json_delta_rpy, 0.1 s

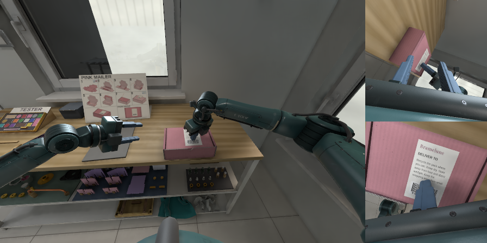R 529 -95 823, 24 14 -96, 49 -87 -1, 0. L 498 136 899, 58 -69 -43, 27 -33 90, 50. Base. Camera 116 -8 1206, 82 -7 -57, -9 -100 0

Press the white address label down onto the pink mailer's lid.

{"right": {"position": {"x": -2.0, "y": 0.1, "z": 8.0}}}
